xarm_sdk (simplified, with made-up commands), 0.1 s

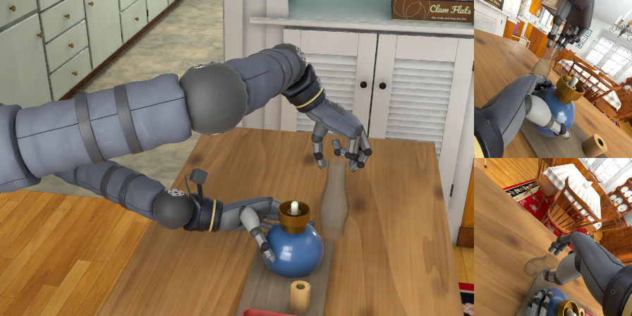R 702 -309 158, 0 0 -100, 71 -71 0, 41, tips 15 19 124, 24 75 126, 6 75 125, -10 40 66, -22 39 60. L 566 -330 59, 22 -91 -34, -97 -19 -13, 96, tips 16 16 122, 22 -95 126, 5 -101 125, -11 -100 121, -26 -93 108. Base. Camera -109 -1003 719, 56 69 -46, 77 -63 0
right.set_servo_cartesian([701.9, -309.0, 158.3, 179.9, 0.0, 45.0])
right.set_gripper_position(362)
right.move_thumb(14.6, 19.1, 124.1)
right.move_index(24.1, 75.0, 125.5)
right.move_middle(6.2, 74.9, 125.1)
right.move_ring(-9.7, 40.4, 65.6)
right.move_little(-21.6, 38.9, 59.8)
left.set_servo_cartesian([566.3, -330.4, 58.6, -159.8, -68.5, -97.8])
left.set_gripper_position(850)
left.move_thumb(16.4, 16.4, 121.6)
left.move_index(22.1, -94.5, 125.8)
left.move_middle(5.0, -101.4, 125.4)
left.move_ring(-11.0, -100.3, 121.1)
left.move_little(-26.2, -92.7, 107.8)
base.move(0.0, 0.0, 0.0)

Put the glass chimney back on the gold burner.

right.set_servo_cartesian([701.4, -309.8, 141.7, 179.9, 0.0, 45.0])
right.set_gripper_position(208)
right.move_thumb(14.6, 28.1, 124.1)
right.move_index(24.1, 66.6, 125.5)
right.move_middle(6.2, 66.5, 125.1)
right.move_ring(-9.8, 40.5, 65.1)
right.move_little(-21.2, 39.0, 59.4)
left.set_servo_cartesian([567.9, -329.4, 57.0, -159.3, -68.4, -97.7])
left.set_gripper_position(749)
left.move_thumb(13.8, -21.0, 127.5)
left.move_index(19.2, -70.3, 125.8)
left.move_middle(5.9, -86.7, 125.4)
left.move_ring(-10.3, -96.2, 121.5)
left.move_little(-25.2, -91.0, 108.7)
base.move(0.2, 0.0, 0.0)
